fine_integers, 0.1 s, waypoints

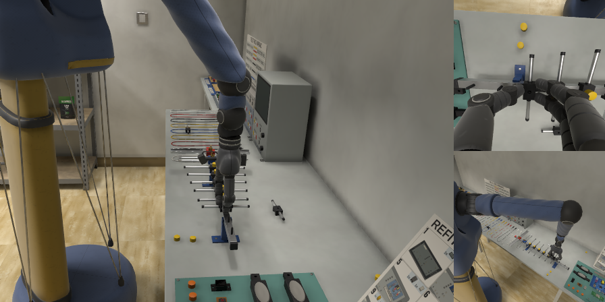R 134 -846 104, -1 0 -100, 57 82 -1, 18, tips 0 -20 176, 15 20 177, -15 20 178. Base. Camera -588 -1599 676, 64 67 -37, 74 -67 6
13419,-84595,10405,-9385,-29885,44,1781,0,-2044,17571,1517,1997,17745,-1517,1977,17763,0,0,0

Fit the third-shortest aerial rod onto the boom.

13419,-84595,10005,-9152,-29916,89,378,0,199,16561,1517,186,17022,-1517,175,17036,10,-1,9
